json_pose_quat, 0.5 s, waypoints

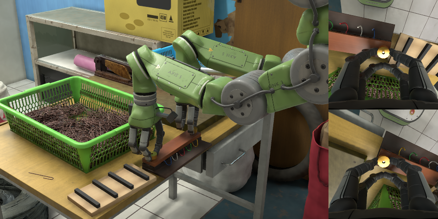R 490 -37 49, 0 0 -100, -36 93 0, 20, tips 18 -16 147, 18 19 147, -18 5 142, -18 -5 142. L 498 154 48, 0 0 -100, -12 99 0, 20, tips 18 18 146, 18 -18 146, -18 -5 141, -18 4 141. Base. Camera -127 933 621, 54 -74 -41, -81 -58 -1
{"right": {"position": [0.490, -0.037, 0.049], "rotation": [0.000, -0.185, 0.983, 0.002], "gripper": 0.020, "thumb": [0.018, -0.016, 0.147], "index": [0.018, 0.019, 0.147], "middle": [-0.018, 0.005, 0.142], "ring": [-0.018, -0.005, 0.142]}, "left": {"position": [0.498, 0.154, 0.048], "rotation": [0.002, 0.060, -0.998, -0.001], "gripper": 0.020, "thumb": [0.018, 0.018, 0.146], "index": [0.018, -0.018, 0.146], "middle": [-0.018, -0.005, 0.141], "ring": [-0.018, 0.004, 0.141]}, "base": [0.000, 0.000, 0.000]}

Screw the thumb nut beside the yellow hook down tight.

{"right": {"position": [0.492, -0.043, 0.049], "rotation": [-0.002, 0.023, 1.000, 0.001], "gripper": 0.006, "thumb": [0.018, 0.018, 0.126], "index": [0.018, -0.029, 0.115], "middle": [-0.018, -0.028, 0.118], "ring": [-0.018, 0.028, 0.118]}, "left": {"position": [0.496, 0.145, 0.048], "rotation": [0.003, -0.146, -0.989, 0.001], "gripper": 0.006, "thumb": [0.018, -0.017, 0.126], "index": [0.018, 0.028, 0.116], "middle": [-0.018, 0.025, 0.120], "ring": [-0.018, -0.026, 0.119]}}
